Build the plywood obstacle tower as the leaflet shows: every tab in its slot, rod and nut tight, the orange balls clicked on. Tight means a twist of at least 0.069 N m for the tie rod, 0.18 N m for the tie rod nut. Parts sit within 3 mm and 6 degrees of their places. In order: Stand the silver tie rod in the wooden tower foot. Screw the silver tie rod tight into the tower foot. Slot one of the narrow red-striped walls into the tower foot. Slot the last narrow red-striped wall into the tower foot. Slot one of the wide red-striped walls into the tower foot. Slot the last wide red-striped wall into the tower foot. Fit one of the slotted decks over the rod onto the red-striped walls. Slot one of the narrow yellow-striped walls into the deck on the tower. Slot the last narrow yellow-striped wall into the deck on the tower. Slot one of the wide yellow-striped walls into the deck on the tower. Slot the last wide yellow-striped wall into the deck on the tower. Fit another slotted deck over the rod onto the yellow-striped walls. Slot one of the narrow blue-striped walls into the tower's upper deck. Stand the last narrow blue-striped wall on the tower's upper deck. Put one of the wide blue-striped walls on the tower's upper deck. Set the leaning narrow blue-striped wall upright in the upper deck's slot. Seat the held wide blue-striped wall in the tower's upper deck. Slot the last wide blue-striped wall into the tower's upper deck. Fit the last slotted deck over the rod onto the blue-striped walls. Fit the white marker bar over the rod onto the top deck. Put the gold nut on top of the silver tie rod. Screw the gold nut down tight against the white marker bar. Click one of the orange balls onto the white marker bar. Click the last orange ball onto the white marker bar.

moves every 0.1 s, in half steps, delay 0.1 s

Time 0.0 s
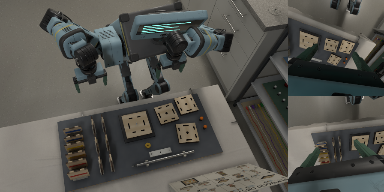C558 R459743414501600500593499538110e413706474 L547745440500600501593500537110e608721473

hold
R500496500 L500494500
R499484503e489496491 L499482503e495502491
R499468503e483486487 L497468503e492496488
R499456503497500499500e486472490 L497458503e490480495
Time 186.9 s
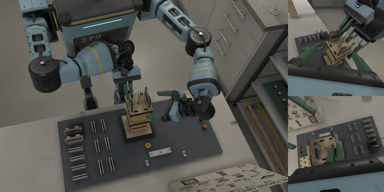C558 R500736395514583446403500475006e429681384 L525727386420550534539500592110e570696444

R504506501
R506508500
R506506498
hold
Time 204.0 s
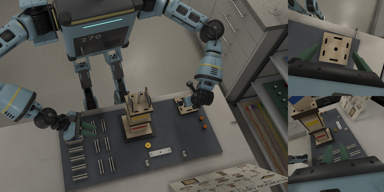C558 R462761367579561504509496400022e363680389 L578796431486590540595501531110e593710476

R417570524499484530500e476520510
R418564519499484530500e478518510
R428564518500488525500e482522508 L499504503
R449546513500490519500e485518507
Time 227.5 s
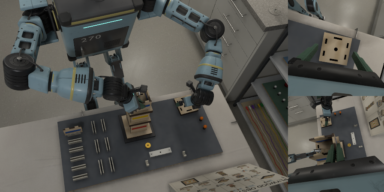C558 R514736387554582519528503404006e410674381 L578795431486590540595501531110e593709476

R497506499500504500500
hold
R498508501498502501500
hold
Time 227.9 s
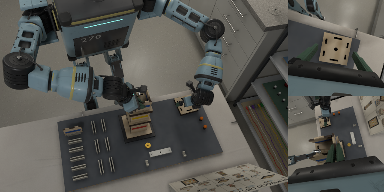C558 R514736387554582517525503403006e410674381 L578795431486590540595501531110e593709476

R499510498
R497510497
R495508497
R496508499498496501500
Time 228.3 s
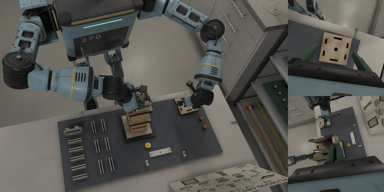C558 R514736387555582517525503403006e410673381 L578795432486590540595501531110e593709476

R496508499499494503500
hold
hold
R497498497498500501500 L500484500500500500460
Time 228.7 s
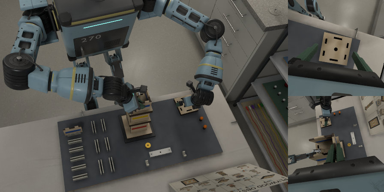C558 R514736387554582518527504404006e410674381 L578796431486590540595501531110e593709476

R496488495498502501500 L500466500500500500460
R493482492 L499440498500500500460
R491484492 L499420498
R484486489 L497406499
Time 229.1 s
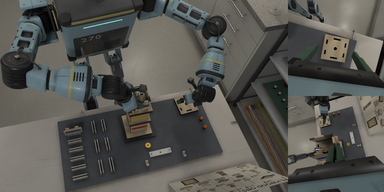C558 R513734385554583517526503403006e409673381 L578786431486591540595501531110e595706478

R473490484 L491404497498500501500
R452488476 L474404492492498503460e509458520
R433488470 L458412487489498506460e507460515
R419492466 L439424481484496508460
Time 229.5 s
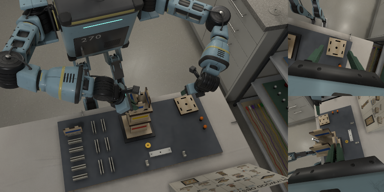C558 R505731381554582517526503403006e402673381 L574765430485592536595504532069e597697483

R409500469 L424438475477496508460
R405494469e414502514 L418440469473496509500
R406498471 L414448470473496509500
R413498472 L412450471474496511500
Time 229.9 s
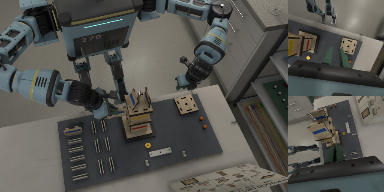C558 R485730375555582517526503403006e383674382 L558751424479596519593514533022e598692485

R422504476501500502500 L412452471474496511500
R442498479 L413446468473496509500
R464500487 L411446469473496509500e494480481
R484500495 L414448470472496511500e491476480
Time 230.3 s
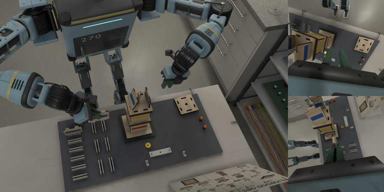C558 R470730370554582517526503404006e369677386 L539740418473596499591526531022e597689482

L414448470472496511500
L416446471473496509500
L419450472475496508500
L433458476479498507500
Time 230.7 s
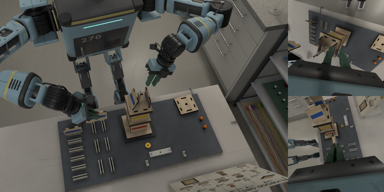C558 R468730370554582517526503404006e367678387 L520728412467592479588538528022e594684476

L450470483485498507500
L466490486489498506500
L475506487492500503500
L482518489e493500485
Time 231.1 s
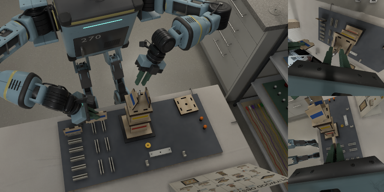C558 R468730370554582517526503404006e368678387 L510724408464588469586544525022e591682471

L489520491
L494514496
hold
hold
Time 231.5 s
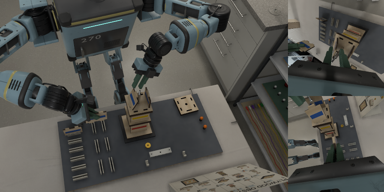C558 R468730370554582517526503404006e368678387 L508727406463588469586545524022e590682468

hold
L494514496502500499500
L489526491506500498500
L486534490506502498500
L484536491504502499500
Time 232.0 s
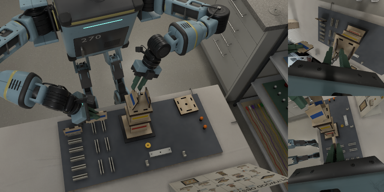C558 R468730370554582517526503404006e368678387 L507730406464588470586544525022e589683466

L487532492
L489524493502500499500
L494514496
hold
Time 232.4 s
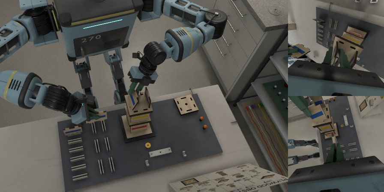C558 R468730370554582517526503404006e368678387 L504736404464589473587542525022e587686462

hold
L500500500501500502478
hold
hold
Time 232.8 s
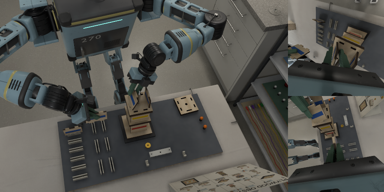C558 R468730370554582517526503404006e368678387 L503737403464589473587543525015e586687461

hold
L501498502
L498492501
L496486499
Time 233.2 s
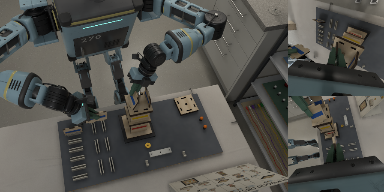C558 R468730370554582517526503404006e368678387 L504737403464589473587543526006e587687462

L495486497499500498500
L497490497501500496500
L497494499504500492500
L497496499506500487500
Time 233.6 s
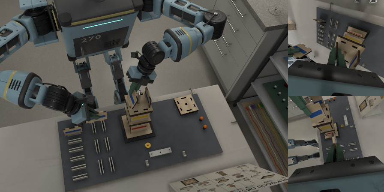C558 R468730370554582517526503404006e367678387 L503734403466590474588541526006e585685460

L494498496511502482500
L492498494513502477500
L492496494516502471500e449458456
L494494494515504470500
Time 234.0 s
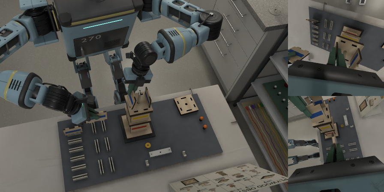C558 R468730370554582517526503404006e368678387 L501734402479596482593525527006e579681454

L494496496514504472500
L495498497513502477500
L497496497509500482500
L497498499505500490500
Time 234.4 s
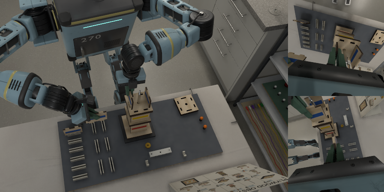C558 R468730370554582517526503404006e368678387 L500733401498600492596504527006e568673445

L499498498503500495500
hold
hold
L500500500
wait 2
L498500501501498502500
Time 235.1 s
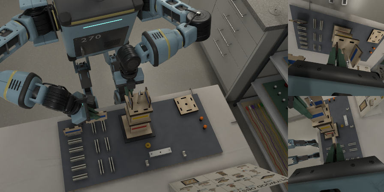C558 R468730370554582517526503404006e368678387 L500732401502600494596500527006e565672443

L498504501
L500508500
L500510500
L500510500
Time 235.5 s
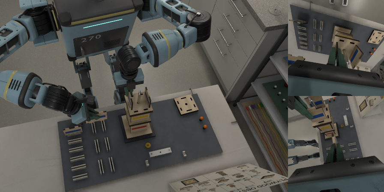C558 R468730370554582517526503404006e368678387 L500734401501600494596501528006e565673443

L500510500
L500510500
L500510500
L501510502
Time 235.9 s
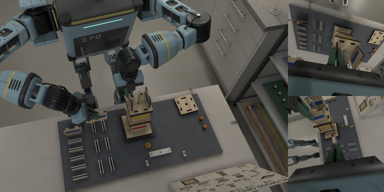C558 R468730370554582517526503404006e368678387 L500736401501600494596501528006e565674443

L501508502
L500508500
hold
L500500500
hold
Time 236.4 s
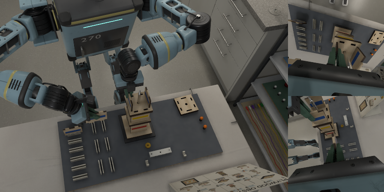C558 R468730370554582517526503404006e368678387 L500737401501600495596501528006e565675443

hold
hold
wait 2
L500500500500500500511
hold
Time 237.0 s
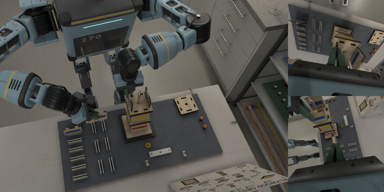C558 R468730370554582517526503404006e368678387 L500737401501600494596500528006e565675443

hold
hold
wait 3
L500488500
L500472500
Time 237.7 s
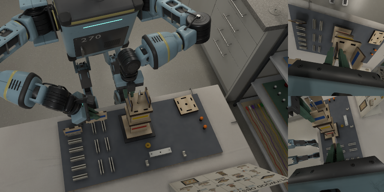C558 R468730370554582517526503404006e368678387 L500737401501600495596500528017e565675443

L500460500
L499456503
L496460508
L492468520
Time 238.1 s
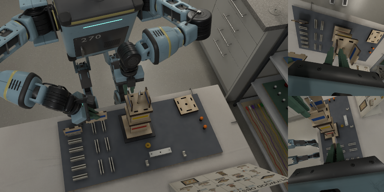C558 R468730370554582517526503404006e368678387 L500728402501600494596500527017e565671444

R509500503 L486472539
R524498509 L481472557
R547498516 L506494561504500501500e522488522
R570498521 L542528556511500502500e544512532
